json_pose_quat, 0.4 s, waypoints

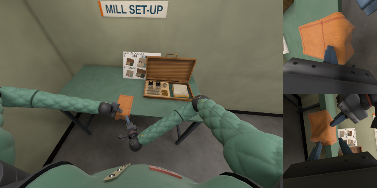R 502 140 872, 89 41 -17, 16 7 98, 56. L 592 225 877, 51 -25 -83, -75 36 -56, 0. Base. Head 3 47. Camera 142 9 1586, 67 3 -74, 5 -100 0
{"right": {"position": [0.502, 0.140, 0.872], "rotation": [0.347, 0.413, 0.645, 0.541], "gripper": 0.056}, "left": {"position": [0.592, 0.225, 0.877], "rotation": [0.156, -0.509, 0.809, -0.250], "gripper": 0.000}, "base": [0.000, 0.000, 0.000], "head": [0.054, 0.821]}

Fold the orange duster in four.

{"left": {"position": [0.576, 0.225, 0.876], "rotation": [0.155, -0.509, 0.809, -0.249]}, "head": [0.057, 0.818]}
